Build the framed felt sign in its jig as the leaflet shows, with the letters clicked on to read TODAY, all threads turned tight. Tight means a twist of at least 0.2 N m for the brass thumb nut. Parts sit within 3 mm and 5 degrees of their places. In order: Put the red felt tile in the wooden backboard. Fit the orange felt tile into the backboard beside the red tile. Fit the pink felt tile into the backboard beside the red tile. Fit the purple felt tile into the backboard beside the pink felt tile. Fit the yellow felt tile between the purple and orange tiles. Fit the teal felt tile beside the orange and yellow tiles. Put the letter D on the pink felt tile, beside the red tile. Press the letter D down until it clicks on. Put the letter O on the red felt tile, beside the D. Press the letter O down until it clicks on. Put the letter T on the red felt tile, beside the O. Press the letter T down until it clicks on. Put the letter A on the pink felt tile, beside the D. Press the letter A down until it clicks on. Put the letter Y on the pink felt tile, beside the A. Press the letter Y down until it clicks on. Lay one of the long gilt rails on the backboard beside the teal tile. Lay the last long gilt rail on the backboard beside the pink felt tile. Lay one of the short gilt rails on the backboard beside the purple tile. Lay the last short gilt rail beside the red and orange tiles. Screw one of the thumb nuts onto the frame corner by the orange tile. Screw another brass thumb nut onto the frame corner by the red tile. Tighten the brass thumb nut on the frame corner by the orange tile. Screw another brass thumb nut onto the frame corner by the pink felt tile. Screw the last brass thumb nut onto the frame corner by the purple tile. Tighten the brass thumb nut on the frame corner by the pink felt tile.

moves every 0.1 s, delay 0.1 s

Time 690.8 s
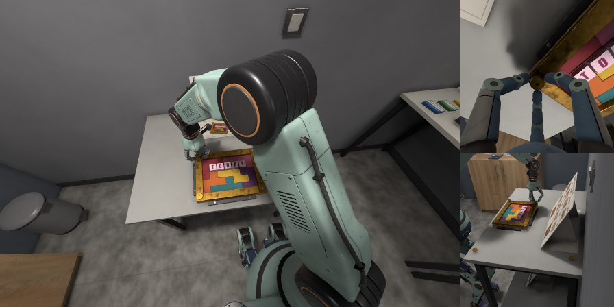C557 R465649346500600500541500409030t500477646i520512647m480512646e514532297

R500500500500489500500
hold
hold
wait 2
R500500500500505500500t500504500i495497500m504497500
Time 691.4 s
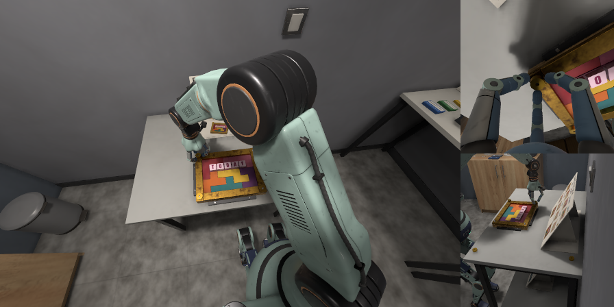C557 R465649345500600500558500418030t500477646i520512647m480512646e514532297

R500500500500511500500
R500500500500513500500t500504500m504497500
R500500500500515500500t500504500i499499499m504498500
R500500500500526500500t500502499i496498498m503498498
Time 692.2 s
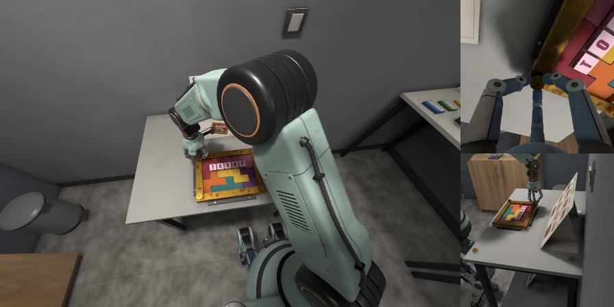C557 R465649345500600500483500401021t500481646i516509646m484509646e514532297

R500500500500559500500i488495495
R500500500500560500500t500507497
R500500500500559501500
R500500500499559501500
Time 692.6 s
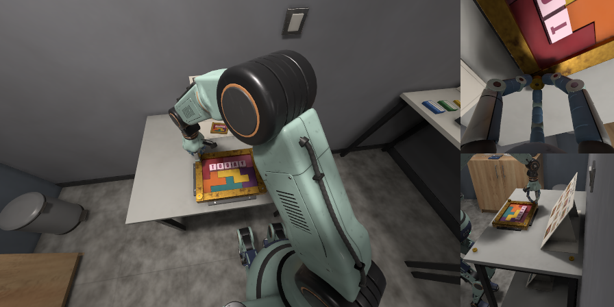C557 R465649345500600500419500442021t500482646i516509646m484509646e514532297

R500500500499558500500
R500500500499559500500
R500500500500559500500
R500500500500559500500
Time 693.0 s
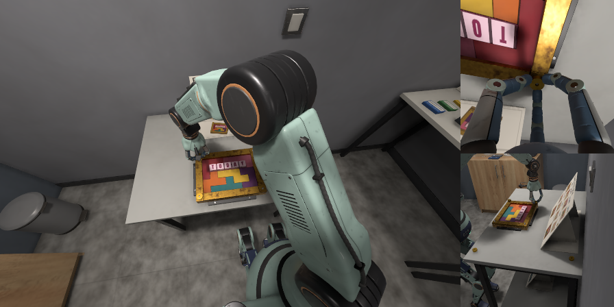C557 R465649345500600500408500538021t500482646i516509647m484509646e514532297

R500500500499558500500
R500500500499559500500
R500500500500559500500m509493495
R500500500500559500500
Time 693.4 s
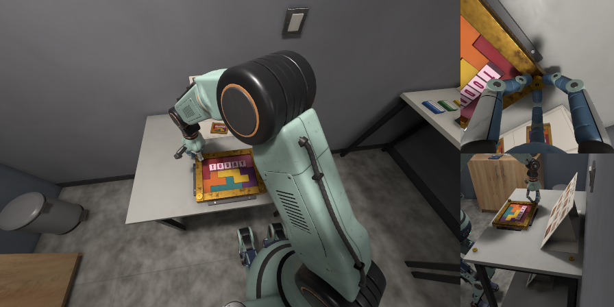C557 R465649345500600500461500592021t500482646i516509647m484509646e513533297

R500500500500558501500
R500500500500558501500
R500500500499560500500
R500500500499558500500
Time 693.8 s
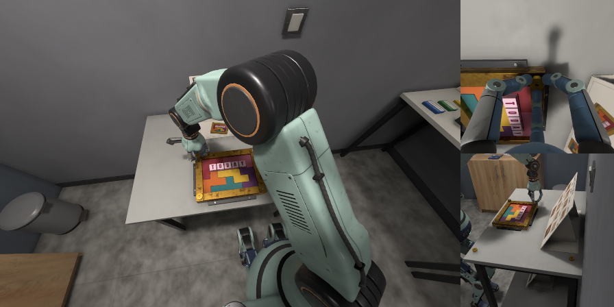C557 R465649346500600500549500587021t500482646i515509647m484509646e514532297

R500500500500559500500
R500500500500560500500
R500500500500559500500
R500500500500559500500
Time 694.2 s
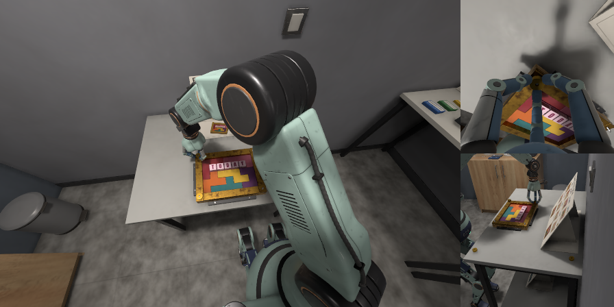C557 R465649346500600500599500517021t500482646i515509647m484509646e514532297

R500500500500556500500
R500500500500535500500
hold
Rt500506498i491496496m509495496
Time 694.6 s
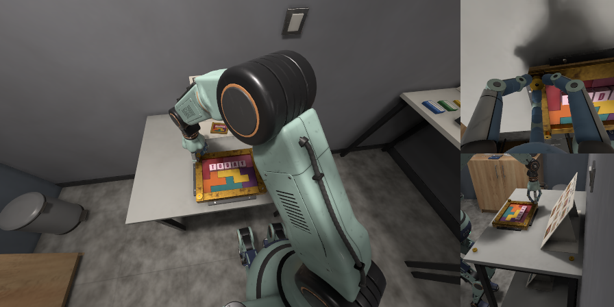C557 R465649346500600500584500446021t500482646i515509646m484509646e514532297

Rt500505498i492497496m507496497
Rt500504499i494497498m505497498
R499500500500495500500t500501499i498499499m502499499
R500500500500489500500t500499500i501500500m499500500
R500501500500487500500t500497500i503501500m498501500
